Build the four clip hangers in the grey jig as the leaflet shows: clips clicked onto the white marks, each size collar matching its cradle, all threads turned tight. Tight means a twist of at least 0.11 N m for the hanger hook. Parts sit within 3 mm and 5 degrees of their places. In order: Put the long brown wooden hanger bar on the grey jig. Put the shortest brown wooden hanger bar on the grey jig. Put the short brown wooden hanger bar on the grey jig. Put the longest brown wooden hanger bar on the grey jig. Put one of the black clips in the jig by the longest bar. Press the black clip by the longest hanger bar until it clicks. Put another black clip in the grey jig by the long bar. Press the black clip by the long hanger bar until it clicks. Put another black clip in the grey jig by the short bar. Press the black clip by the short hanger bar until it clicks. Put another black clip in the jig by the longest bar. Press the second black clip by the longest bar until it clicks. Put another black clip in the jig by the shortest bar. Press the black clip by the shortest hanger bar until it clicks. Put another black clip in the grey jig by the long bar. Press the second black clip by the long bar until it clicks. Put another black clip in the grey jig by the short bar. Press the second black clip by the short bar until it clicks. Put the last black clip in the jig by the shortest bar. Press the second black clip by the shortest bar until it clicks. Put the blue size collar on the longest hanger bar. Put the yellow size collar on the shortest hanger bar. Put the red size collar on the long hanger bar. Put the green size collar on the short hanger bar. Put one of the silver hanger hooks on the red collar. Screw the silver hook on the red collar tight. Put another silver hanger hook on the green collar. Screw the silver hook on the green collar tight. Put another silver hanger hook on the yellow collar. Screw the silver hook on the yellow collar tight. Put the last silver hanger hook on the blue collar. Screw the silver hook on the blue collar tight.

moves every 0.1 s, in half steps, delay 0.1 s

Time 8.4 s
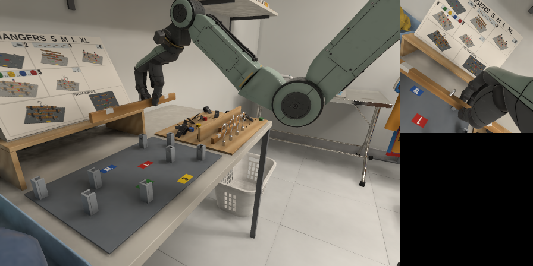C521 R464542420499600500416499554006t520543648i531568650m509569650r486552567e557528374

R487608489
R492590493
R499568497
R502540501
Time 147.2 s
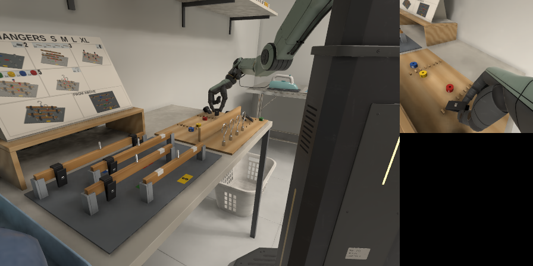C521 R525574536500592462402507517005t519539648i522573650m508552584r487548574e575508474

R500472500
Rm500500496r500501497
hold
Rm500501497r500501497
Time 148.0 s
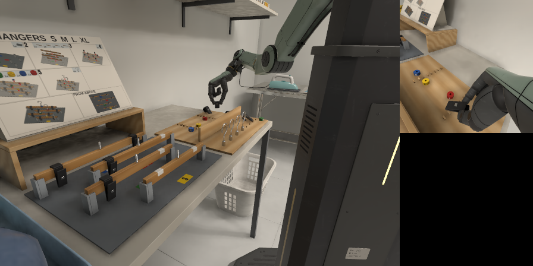C521 R525563534500592462402507517005t519539648i522573650m508553577r487550568e575510472

R454436439507492498500
R435454429514488496500
R417476419519482493500
R405490411519480493500
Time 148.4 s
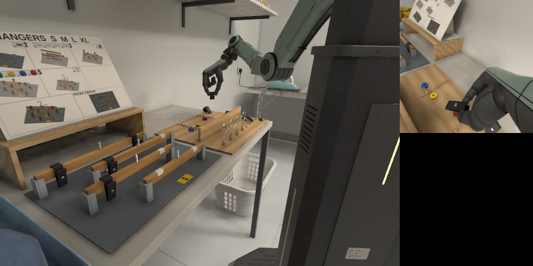C521 R515550522504595469401508512006t520539648i522573650m508554576r487551567e571517462

R403496410521480494500
R408500406521480494500
R416500402520478496500
R424498396521478500500
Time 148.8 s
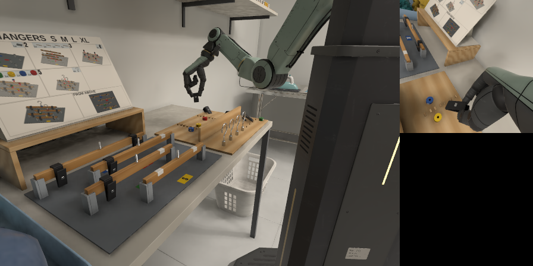C521 R495549503513598486401513498006t520539648i522573650m508554576r487551567e562521450

R432498390522478503500
R442500385522476505500
R452500382521476507500
R463500379522476511500
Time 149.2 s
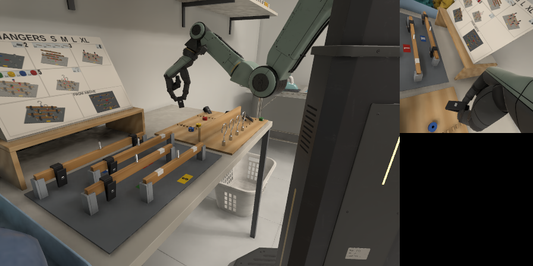C521 R479549480513599506402514483006t520539648i522573650m508554576r487551567e558526435

R471500375521476513500
R477500373521476513500
R479502374521476513500
R481502374523476514500
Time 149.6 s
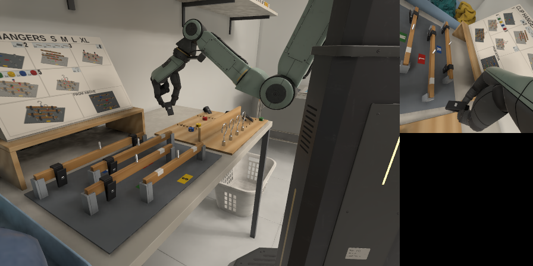C521 R472549453502597525406510468006t520539648i522573650m508554576r487551567e564531419

R483502375523474514500
R494502374520472515500
R507502372517470518500
R523502375516468522500
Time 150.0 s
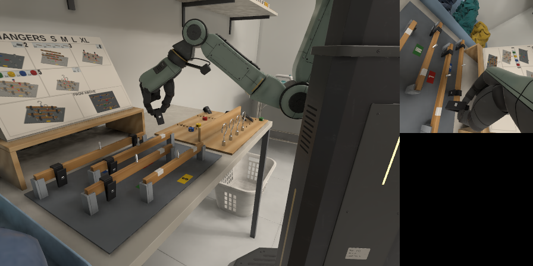C521 R467549425486590541413509452006t520539648i522573650m508554576r487551567e573534409

R534502379513466525500
R548504383512466527500
R558506390512464529500
R557506399512466529500
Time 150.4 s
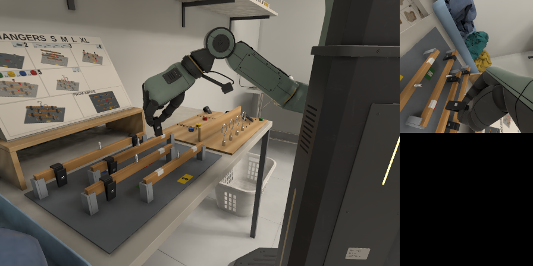C521 R473548398460580545426502432006t520539648i522573650m508554576r487551567e593536406

R553506408510470528500
R541518412509476524500
R520548418506484514500
R502568434502490507500
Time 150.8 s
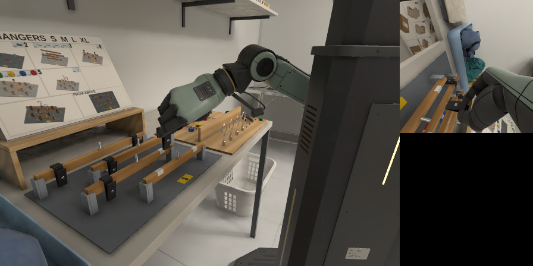C521 R484549377435565541443495418006t520539648i522573650m508554576r487551567e610534415

R495568463
R497554489
R499530502
hold
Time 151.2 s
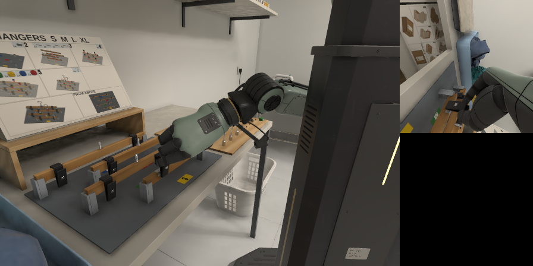C521 R483562367432562539447495415006t520539648i522573650m508554576r487551567e609534417

hold
hold
R497504501502500501500
R494508505501498503500
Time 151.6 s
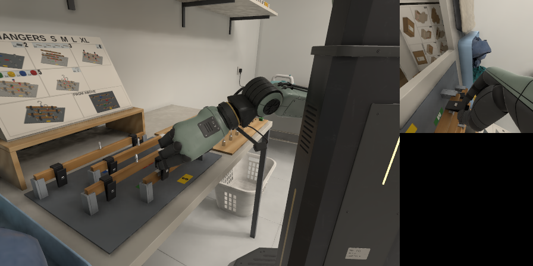C521 R483564368432562539447495415006t520539648i522573650m508554576r487551567e610534417

R494508506503498503500
R494510505503498503500
R495512503
R497512503501500503500
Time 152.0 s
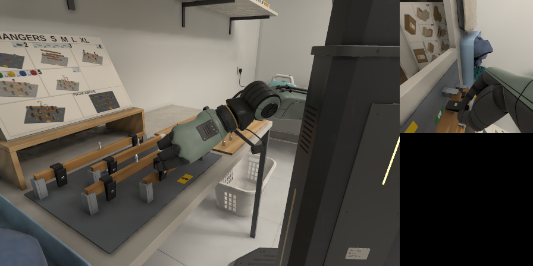C521 R482565369430560539448495414006t520539648i522573650m508554576r487551567e610534417

R499512502
R502514501
Rt503511497
R500502500
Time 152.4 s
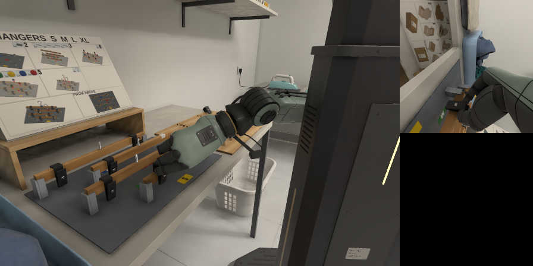C521 R482568369429559539448495414006t520539648i522573650m508554576r487551567e610534417

hold
hold
Rt501506499i501494499
R500500500499498502500t499500500i500499500
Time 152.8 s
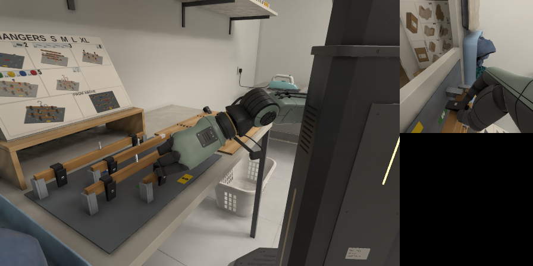C521 R482568369429559539448495414006t521539648i522573650m508554576r487551567e610534417

Rt500499500i500501500
hold
Rt501499500
Ri500501500
